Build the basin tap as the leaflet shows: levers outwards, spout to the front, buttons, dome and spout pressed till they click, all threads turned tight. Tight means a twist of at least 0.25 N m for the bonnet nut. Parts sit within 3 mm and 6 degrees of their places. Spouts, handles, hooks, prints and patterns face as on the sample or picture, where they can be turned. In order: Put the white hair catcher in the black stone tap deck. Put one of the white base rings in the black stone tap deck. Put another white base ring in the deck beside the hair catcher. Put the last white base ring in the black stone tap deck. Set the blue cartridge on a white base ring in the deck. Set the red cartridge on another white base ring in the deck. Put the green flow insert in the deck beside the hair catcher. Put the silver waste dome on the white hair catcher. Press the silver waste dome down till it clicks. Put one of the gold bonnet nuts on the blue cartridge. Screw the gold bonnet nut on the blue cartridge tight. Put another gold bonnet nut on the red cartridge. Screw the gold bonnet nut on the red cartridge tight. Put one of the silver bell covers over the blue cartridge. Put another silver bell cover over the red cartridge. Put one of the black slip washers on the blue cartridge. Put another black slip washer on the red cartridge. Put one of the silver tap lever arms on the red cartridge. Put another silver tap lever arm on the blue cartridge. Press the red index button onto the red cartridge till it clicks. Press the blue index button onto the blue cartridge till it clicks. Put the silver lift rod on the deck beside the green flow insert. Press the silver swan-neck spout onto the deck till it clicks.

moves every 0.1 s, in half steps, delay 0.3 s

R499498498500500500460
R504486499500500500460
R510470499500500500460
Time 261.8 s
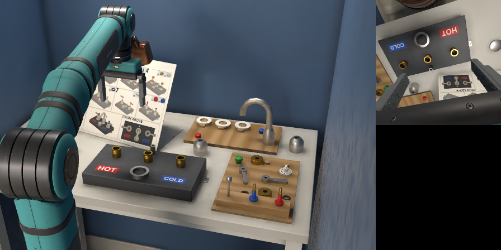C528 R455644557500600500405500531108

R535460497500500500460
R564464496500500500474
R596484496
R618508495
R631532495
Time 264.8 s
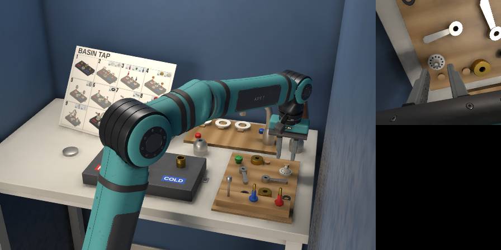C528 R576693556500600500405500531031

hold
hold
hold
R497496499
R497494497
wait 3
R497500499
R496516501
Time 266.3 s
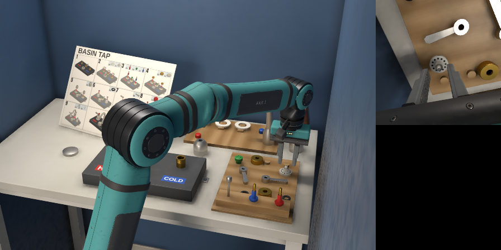C528 R576698556500600500405500531031

R497502499
hold
R497498499500500500469
hold
hold
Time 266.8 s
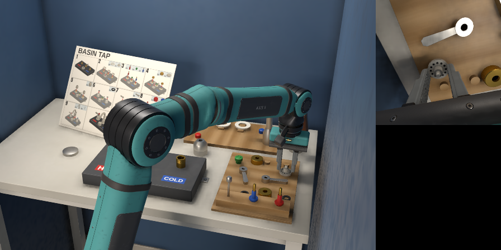C528 R576701556500600500405500531031

hold
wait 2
R491480499
R480462496
R450446487
R417444477
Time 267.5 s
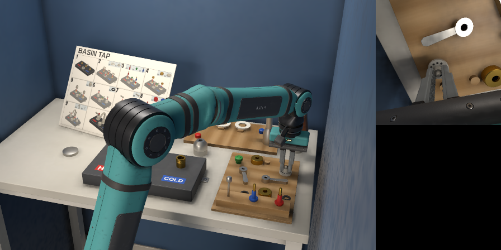C528 R576701556500600500405500531013

R388450465
R371460458
R364470456500498500500
R361476459
R358480464
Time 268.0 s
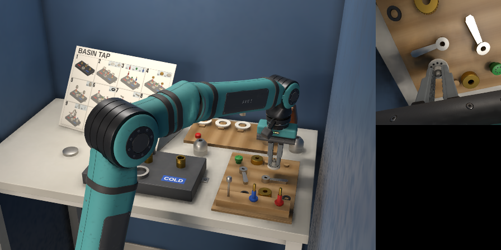C528 R558691551500600500405500531013

R356482468
R354482470501498502500
R354482475
R353482479
R353482485
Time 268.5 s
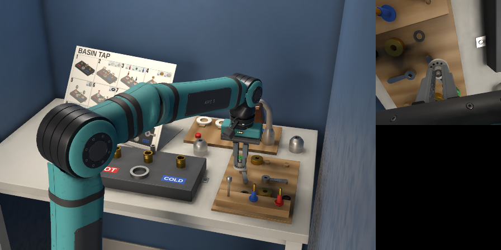C528 R531688544500600500405501530013

R353482491
R354482494500498500500
R353484499
R354484502
R354488508
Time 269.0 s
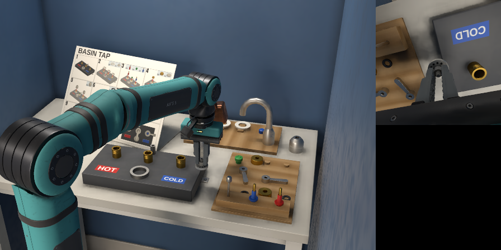C528 R503685542501600500404501529013

R357490511
R368498512
R384504509
R412514505501498502500
R440520503
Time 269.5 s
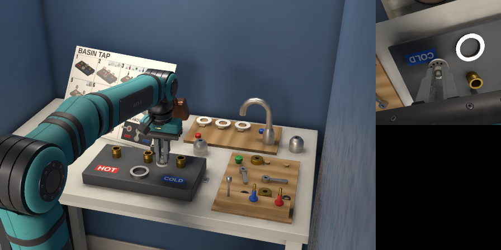C528 R477683544501600500404501528013

R466518499
R484510501501500502500
hold
hold
R499498498
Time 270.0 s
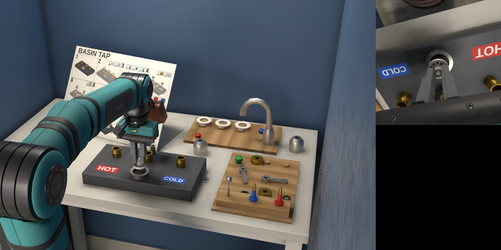C528 R465687544500600500404500528013

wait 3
R501500498
hold
hold
R501508498
R501518498
R501526498
R501528498
